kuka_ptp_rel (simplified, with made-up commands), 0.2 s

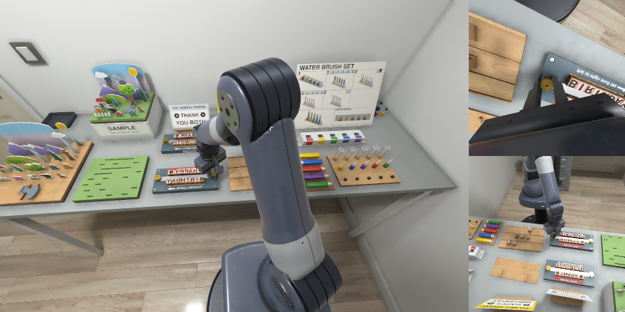R joints -28 40 94 0 46 -11, 442 202 43, 0 0 -100, -63 77 0, 24. Torso joints 486. Base. Camera 16 149 685, 62 -5 -78, -7 -100 0

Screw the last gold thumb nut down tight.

PTP_REL {A1 0.20, A2 -0.05, A3 0.11, A4 0.50, A5 -0.19, A6 24.58}
GRIP(0.0)
